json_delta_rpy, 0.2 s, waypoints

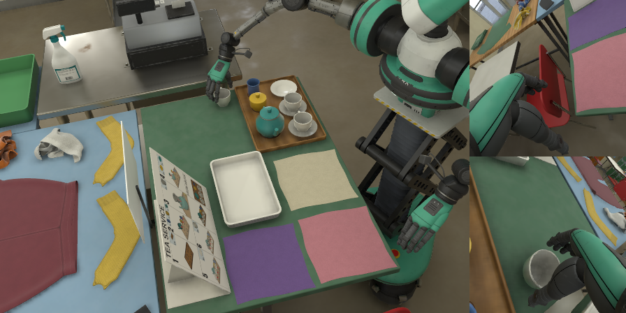R 399 -645 62, -1 1 -100, 95 31 -1, 92, tips 15 -7 124, 22 100 125, 4 100 125, -13 101 121, -28 99 105. L 400 331 169, 0 1 -100, -100 0 0, 96, tips 15 12 123, 21 -106 124, 4 -106 125, -13 -107 122, -28 -104 102. Base. Camera 1158 661 1282, -35 -58 -73, -81 58 -7

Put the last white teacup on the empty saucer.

{"right": {"position": {"x": 0.2, "y": -0.2, "z": -5.5}, "rotation": {"roll": -0.3, "pitch": -0.3, "yaw": -0.4}, "thumb": {"thumb_x": 0.1, "thumb_y": 0.1, "thumb_z": 0.0}, "index": {"index_x": -0.1, "index_y": 0.0, "index_z": 0.0}, "middle": {"middle_x": 0.1, "middle_y": -0.5, "middle_z": 0.0}, "ring": {"ring_x": 0.0, "ring_y": 0.2, "ring_z": 0.0}, "little": {"little_x": -0.3, "little_y": 1.8, "little_z": -0.4}}, "left": {"position": {"x": -0.1, "y": 0.0, "z": 0.1}}, "base": {"forward": 0.0, "left": 0.1, "turn_left": 0.0}}
